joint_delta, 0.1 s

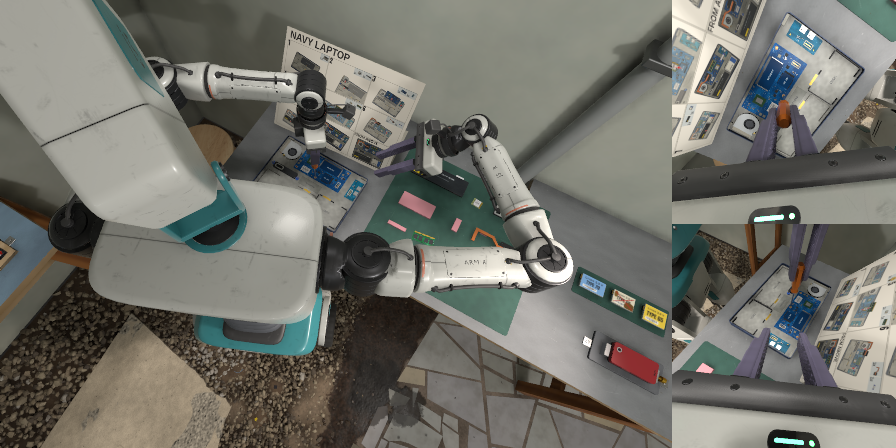R joints 79 86 -84 107 -48 72 -78, 376 -281 176, 0 71 -70, 100 -1 0, 44. L joints 94 -4 -92 82 94 -89 12, 395 -97 142, 0 1 -100, -96 -27 0, 20. Torso joints 386. Base. Camera -73 -191 940, 33 1 -95, 12 -99 3

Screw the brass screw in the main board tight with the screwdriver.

R496499497498499496495500 L488503499505485506200490 T504
